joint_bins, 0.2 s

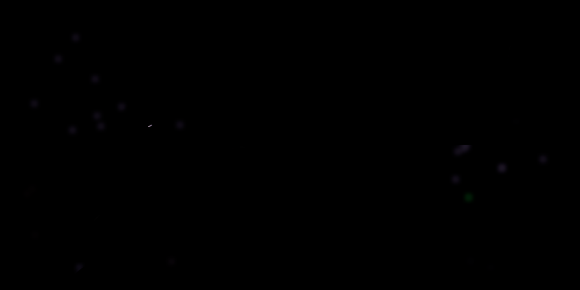R joints -5 22 -11 126 -52 -81 63, 429 -391 1206, 61 -77 -17, -78 -62 0, 0. L joints 18 10 -34 104 15 -65 98, 533 29 1108, 61 -40 -69, 60 -34 73, 94. Torso joints 620. Base. Camera 163 -59 1746, 3 -40 -91, -100 -7 0

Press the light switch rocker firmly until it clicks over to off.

121 126 126 135 123 125 128 0 126 130 128 132 128 126 128 255 128 128 128 128
